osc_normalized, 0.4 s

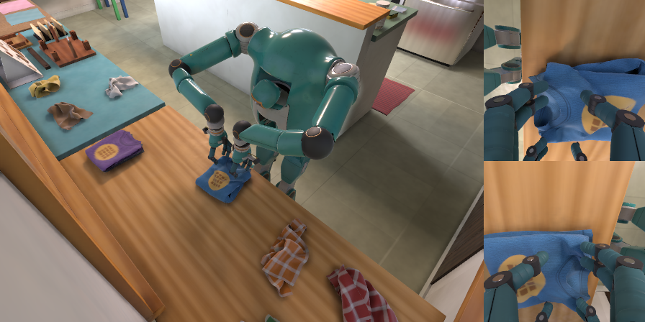R 365 -54 839, -1 6 -100, -99 -14 0, 43, tips 0 -31 145, 12 30 147, -12 30 147. L 355 61 839, 0 -5 -100, 99 12 0, 43, tips 0 31 146, 12 -30 147, -12 -30 147. Base. Camera 884 626 1761, -46 -48 -74, -72 69 0

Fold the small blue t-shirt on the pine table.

[-0.003, 0.002, -0.031, 0.000, 0.000, 0.000, 0.31, 0.000, 0.000, 0.000, 0.000, 0.000, 0.000, 0.000, 0.000, 0.000, 0.002, 0.000, -0.030, -0.006, 0.003, -0.001, 0.30, 0.000, 0.000, 0.000, 0.000, 0.000, 0.000, 0.000, 0.000, 0.000, 0.000, 0.000, 0.000]
